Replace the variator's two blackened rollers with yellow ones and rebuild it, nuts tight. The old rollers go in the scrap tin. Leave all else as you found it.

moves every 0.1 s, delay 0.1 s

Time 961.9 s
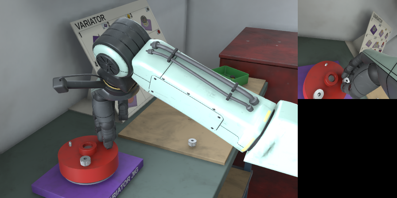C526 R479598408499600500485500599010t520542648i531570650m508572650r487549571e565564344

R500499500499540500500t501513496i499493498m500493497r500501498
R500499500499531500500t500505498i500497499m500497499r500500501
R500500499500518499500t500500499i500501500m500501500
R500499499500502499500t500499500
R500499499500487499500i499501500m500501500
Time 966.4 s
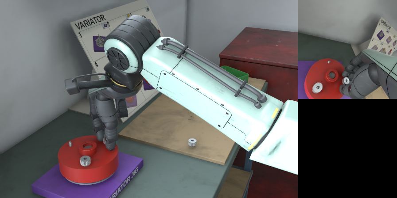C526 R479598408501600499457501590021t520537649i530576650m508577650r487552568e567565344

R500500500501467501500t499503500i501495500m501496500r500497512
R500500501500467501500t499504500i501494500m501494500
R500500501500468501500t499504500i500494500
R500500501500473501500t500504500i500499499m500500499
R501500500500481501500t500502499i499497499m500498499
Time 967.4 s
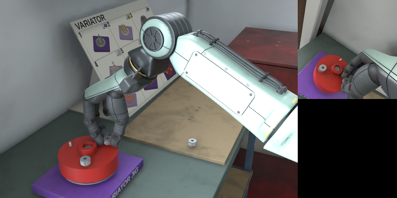C526 R479598408500600499419500559010t519542648i531570650m508571650r487548576e572566346

R499499499501532500500t503517494r500500497
R499500499500533500500r500500497
R499499499500533500500r500501497
R499499500500535499500
R499499500500537499500r500501497
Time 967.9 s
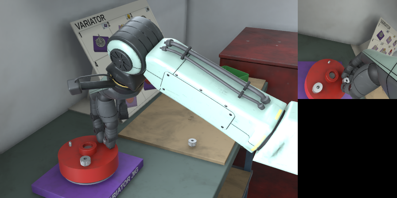C526 R479598408499600500469500595009t519542648i531570650m508571650r487549571e568565344

R499499499500539499500
R499499499500540499500t502515495m499492496r500501498
R499499500500533499500t501507499i499496499m500496499r500500501
R499499500500522499500t500499500i500499500m501500500
R500499499500506500500i500501500m500501500
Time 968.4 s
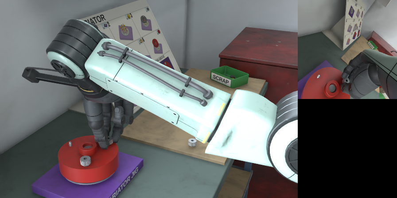C526 R478598408500600500535500594010t519541648i531570650m508572650r487550569e552560347

R500499499500490500500
R501500500500476500500t500499500i500501500m500500499
R501500500500466500500t500498500i500501500m500501500
R501500499500462500500t500496500i500503500m500503500
R501500500500462500500i499503499m500503500
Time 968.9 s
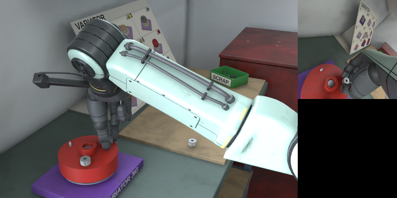C526 R479598408500600500499500600015t519539648i531573651m508574650r487550570e558562346

R501500500500463501500t500499500
R501500500500464501500r500499502
R501500501500466501500i500501500r500499505
R501500501500468501500t500502501i500498501m500497500r500499509
R501500501500468501500t500504501i500497501m500495500
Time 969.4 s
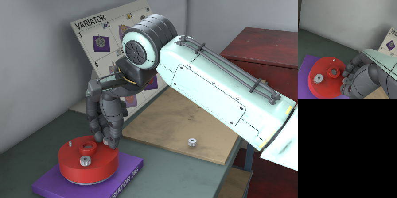C526 R479598408501600500436500577020t519537648i530576650m508577650r487549574e571566344

R500500501500468501500i500495500m500495500
R500500501499473500500t500506500i500493500m500499500
R500500500499481500500t500501500i500493500m500501500
R500500500500494500500t500506498i500497499m500497499
R500500500500509500500t501513495i499496497m500493497r500500497
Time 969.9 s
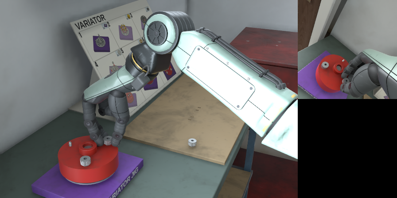C526 R479598408500600500408500539013t520540650i531570651m508574650r487549580e571565348

R500500500500521500500t502519493i498494496m499490496r500500496
R500500500500528501500t501515495m499492497
R500500500500531501500t501517495i499492498m499491497r500500497
R499499500500532500500t501518494i499491497m500490496r500500497
R499499500500532499500r500500497
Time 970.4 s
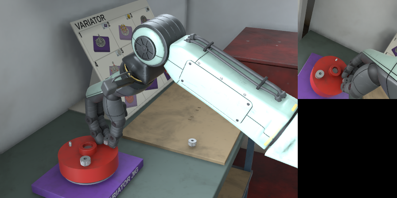C526 R479598408499600500435500576010t520543648i531571650m507572650r487549575e572566344

R499500500500533499500r500500497
R500500500500534500500r500501497
R500500500500536500500
R499500500500538499500r500501497
R499500500500540499500i498493497
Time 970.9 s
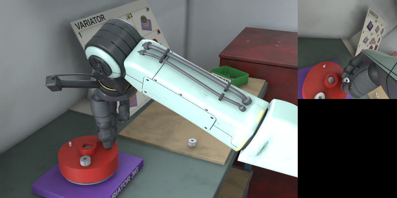C526 R479598408499600500496500600009t520542648i531570650m508572650r487550571e563564345

R500499500500534499500t501508498i499497499m500495498r500500499
R500499500500523499500t501500500i500501500m500500501r500500502
R500499500500507500500t500499500m500501500
R501500500500491500500
R501500499500477500500t500499500i500501500m500501499
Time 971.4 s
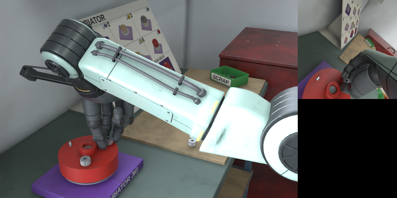C526 R478598408500600500535500594013t520540649i532571650m508574650r487550571e550559348

R501500499500467500500i500501500m500502500
R501500500500462500500t500496500i500504500m500504500
R501500500500461500500
R501500500500462501500
R500500500500464501500m500499500r500499502
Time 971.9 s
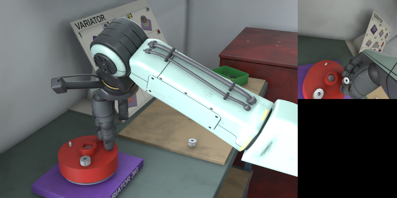C526 R479598408501600500472500596020t520537649i532576650m508577650r487550571e564564344

R500500501500466501500m500499500r500499504
R501500501500467501500t499504500i499497500m500497500r500499508
R501500501500468501500t499505500i499495500m500495500
R501500501500468501500m500495500
R500500501500472501500t500505500i500495500m500494500
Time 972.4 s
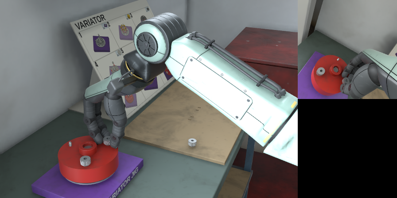C526 R479598408501600500420501560014t520540649i531573650m508574650r487548579e572566345

R500500500499479501500t500503499i500498499m500498499
R500500500499487501500t500510496i499495498m500496497r500500498
Rt501517494i498493497m500493496r500500496
Rt501519493i498492497m500492496
Rt501518494r500500496
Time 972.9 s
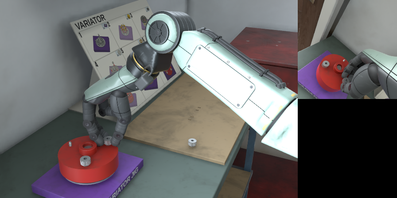C526 R479598408500600500407500536010t520542648i531571650m508572649r487549577e571565348

Rr500500497
Rr500500497
Rr500501497
hold
R499499499m499492497r500501497
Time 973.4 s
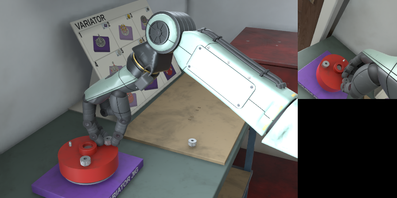C526 R479598408500600500407500536010t520542648i530571649m508572649r487549572e571565348

hold
Rr500501497
hold
R499499500500501500500
R499499500500508500500
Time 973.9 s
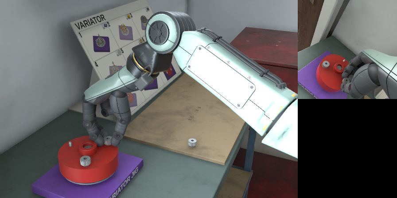C526 R479598408500600500407500537010t520542648i530571649m508571649r487551568e572565348

R499499499500516500500
R499499499501524500500r499501499
R499499499501529500500
R499499499500532500500
R499499499500533500500
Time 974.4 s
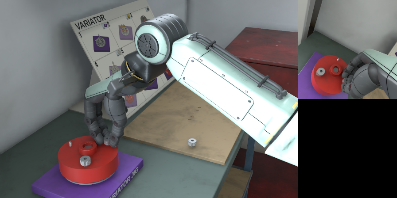C526 R479598408500600500429500570010t519542648i530571649m508572650r486552567e572566345

R499499499500533500500
R499499499500534499500
R499499499501536499500
R499499500501537499500
R499499500500539500500
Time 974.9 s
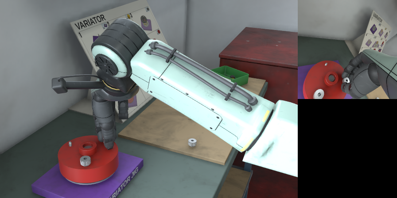C526 R479598408500600500486500599010t519543648i530571649m508572650r486552567e564564344

R499499500500540500500t502513496i499494498m500493497
R499498500500531499500t501504499i500498499m500498499
R499498499500518499500t500499500i500501500m500501500
R500499499500501499500
R501499500500486499500t500499500i500501500
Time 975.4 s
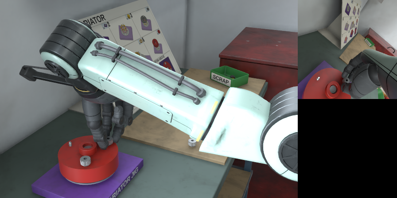C526 R478598408500600500538500593013t518542648i531572649m508574650r486552567e550559348

R501499500500473500500t500499500m500500499
R501500500500464500500t500497500i500502500m500502500
R501500500500461500500m500502500
R501500500500462501500m500502500
R501500500500464501500r500499502
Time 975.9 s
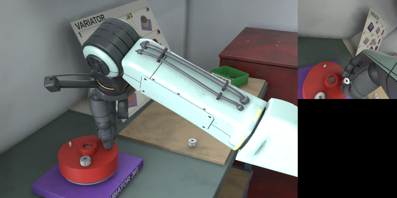C526 R478598408501600500479500598018t518538648i531575650m508576650r486552567e562564345

R502500500500466501500t501499500r501497507
R502501500500467501500m501499500r501497513
R501501500500468501500t501503500i500497500m501496500
R501500501499468500500i500496500m500495500r500500506
R500500501499469500500m500495500
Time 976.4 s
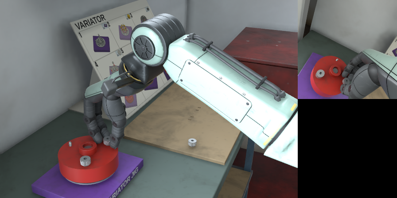C526 R479598408500600500424500566016t519539648i531574650m508575650r487548579e572566344

R500500501500475501500t500503500i500496500m500500499
R501500500500484501500t500498500i500496500
R500500500499499500500i500498500m500502500
R500500500499513500500t500506498i499498499m500495499r500500499
R500500499500523500500t501513497i498496498m499492498r500500496
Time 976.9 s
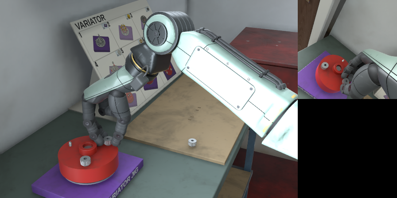C526 R479598408500600500410500544015t520538648i531570650m508574650r487548580e572565347

R500500499500529500500t501512497
R500500500500531500500t501511497i499495498m499493497r500500496
R500500500501532500500t501512496i499493498m500492497r500500497
R499500500501533499500t501514495i499492497m500491496r500500497
R499500500500534499500t501516495m500490496r500500497
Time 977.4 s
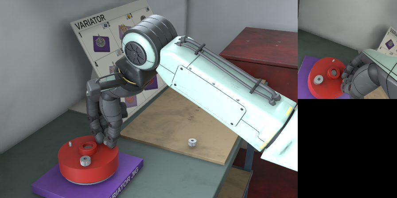C526 R479598408500600500448500585010t520542648i531569650m508573650r487549574e571566344

R500500499500535500500r500501497
R500500499500536500500r500501497
R499500499500539499500r500501497
R499500500500540499500t501512496i499494498m500492497
R500499500500531500500t500504499i499498499m500497499r500500501
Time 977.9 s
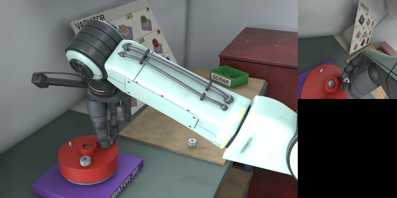C526 R478598408500600500516500599009t520543648i531569649m508573650r487550569e557562346

R500499499499518500500t500499500i500501500m500501500
R500500499499502499500
R501500499500487499500t500499500
R501500499500473500500t500499500i500501500m500500499
R501500500499464500500t500497500i500502500m500502500
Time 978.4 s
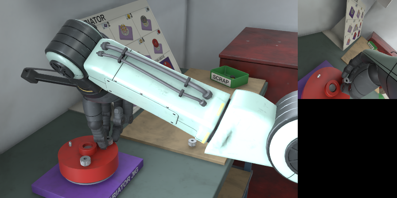C526 R478598408500600500525500597013t520541648i531572650m508575650r487550571e551560347

R501500500500461501500
R501500500500461501500t500499500i499501499m500502500
R501499500500462501500
R500499500500465501500m500499500
R500500501500466501500t500498501i500502501m500500501r500499503
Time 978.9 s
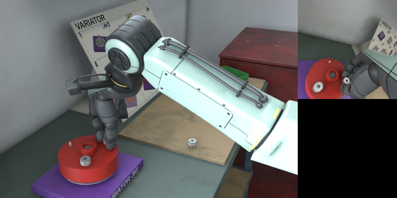C526 R479598408501600500455501589018t520539648i531574649m508577650r487550571e567565344

R500500501500467501500t500502501i500499501m500496500r500499509
R501499501500468502500t500503501i500498501m500495500
R501499501500468501500t500505500i500495500m500494500
R500500501500474501500t499506500i500495500m500500499
R500500500500482501500t499500499i500494500m500501499
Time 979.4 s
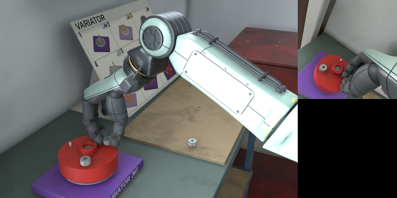C526 R479598408501600500412501548013t520540649i531572650m508573651r487549580e572566346

R500500500500497501500t499505499i500499500m500497499
R500500500500511500500t500511496i499496498m500491498r500500498
R500500500500522500500t501518494i499495497m499489497r500500496
R500500500500529500500t502521493i498492497m499488495
R500500500500531500500r500500496
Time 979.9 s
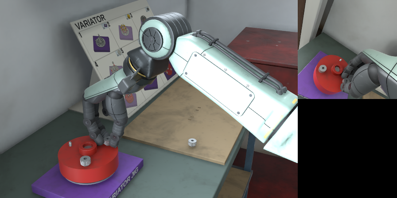C526 R479598408500600500420500559010t520542649i531570650m508572650r487549577e572566346

R499500500500532500500t501519493r500500497
R499500500501533500500r500500497
R499500500501533500500r500501497
R499500500500535500500
R499499500499537500500t500518494r500501497
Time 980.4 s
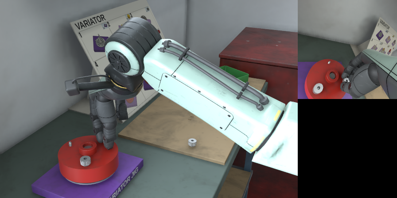C526 R479598408499600500470500595009t521543648i530570650m508572650r487549572e568565344

R499500500500538499500
R499500500500540499500t500515495i499493497m500491496r500501498
R500499499500532499500t500507498i500497499m500496499r500500501
R500499499499520499500t501500500i500501500m499500500
R501499499499504500500t500499500m499500500
